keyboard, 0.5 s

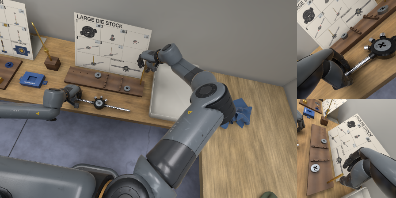R 101 695 558, 0 100 0, -68 0 73, 24, tips 17 26 124, 25 67 124, 6 67 125, -13 40 67. L -249 865 428, 1 100 -1, -18 0 -98, 23, tips 17 -27 124, 25 -67 125, 6 -66 125, -13 -40 67. Base. Camera 882, 16 87 47, 98 -18 0

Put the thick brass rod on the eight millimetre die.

R> a1 f24 s1
